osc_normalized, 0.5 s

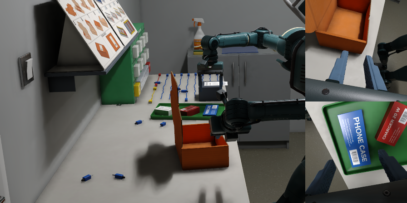R 363 -422 115, 0 0 -100, 95 -31 0, 78. L 480 268 155, -3 -81 -59, -100 4 -1, 29. Base. Camera 822 1620 667, -9 -96 -28, -99 11 -6

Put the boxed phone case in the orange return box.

[0.006, 0.024, -0.433, 0.000, 0.000, -0.014, -0.41, 0.000, 0.000, 0.000, 0.000, 0.000, 0.000, 0.47, 0.000, -0.002, 0.000]
